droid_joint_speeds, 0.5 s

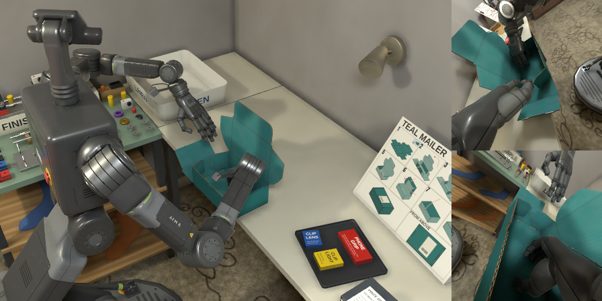R joints 32 20 -34 91 57 -77 -43, 454 -61 767, 1 1 -100, 24 97 1, 45, tips 15 17 124, 21 77 125, 4 77 125, -12 77 121, -27 79 109. L joints 65 59 -71 105 90 -63 -30, 431 226 865, -5 13 -99, -33 93 14, 41, tips 53 -89 71, 26 -142 99, 4 -149 106, -18 -144 98, -37 -122 87. Torso joints 285. Base. Camera -191 -1135 1894, 39 69 -60, 86 -51 -2

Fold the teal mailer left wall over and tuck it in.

[0.00, 0.00, 0.00, 0.00, 0.00, 0.00, 0.00, 0.45, 0.000, 0.000, 0.000, 0.000, 0.000, 0.000, 0.000, 0.000, 0.000, 0.000, 0.000, 0.000, 0.000, 0.000, 0.000, -0.26, -0.07, -0.07, -0.16, -0.11, 0.30, -0.14, 0.55, 0.001, -0.001, -0.003, 0.000, 0.000, 0.000, 0.000, -0.007, -0.005, 0.000, 0.000, 0.000, -0.001, -0.002, -0.002, 0.000, 0.000, 0.000, 0.000]
